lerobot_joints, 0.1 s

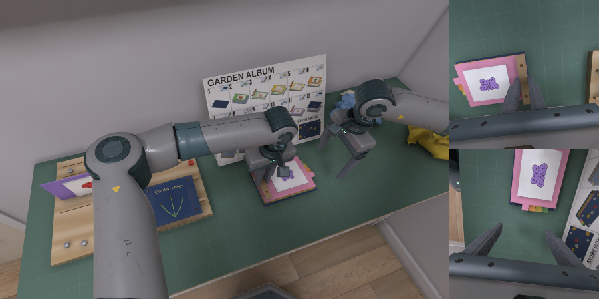R joints 76 59 -73 122 -93 98 -28, 502 -315 883, 0 0 -100, 100 0 0, 104. L joints 89 6 -94 99 88 -86 93, 518 -88 854, 0 0 -100, 0 100 0, 19. Torso joints 631. Base. Camera 223 143 1522, 54 -19 -82, -32 -95 1
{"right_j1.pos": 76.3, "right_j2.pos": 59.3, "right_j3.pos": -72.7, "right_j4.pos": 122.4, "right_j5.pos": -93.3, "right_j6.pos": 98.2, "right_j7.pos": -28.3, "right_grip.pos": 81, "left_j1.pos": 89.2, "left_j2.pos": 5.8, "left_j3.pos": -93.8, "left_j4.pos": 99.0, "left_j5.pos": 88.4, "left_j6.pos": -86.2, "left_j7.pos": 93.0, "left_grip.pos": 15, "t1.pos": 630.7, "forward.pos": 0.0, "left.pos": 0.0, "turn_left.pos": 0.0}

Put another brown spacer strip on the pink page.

{"right_j1.pos": 76.3, "right_j2.pos": 59.3, "right_j3.pos": -72.7, "right_j4.pos": 122.4, "right_j5.pos": -93.3, "right_j6.pos": 98.2, "right_j7.pos": -28.3, "right_grip.pos": 81, "left_j1.pos": 88.6, "left_j2.pos": 5.7, "left_j3.pos": -93.9, "left_j4.pos": 98.3, "left_j5.pos": 88.6, "left_j6.pos": -86.1, "left_j7.pos": 92.9, "left_grip.pos": 0, "t1.pos": 630.7, "forward.pos": 0.1, "left.pos": 0.0, "turn_left.pos": 0.0}
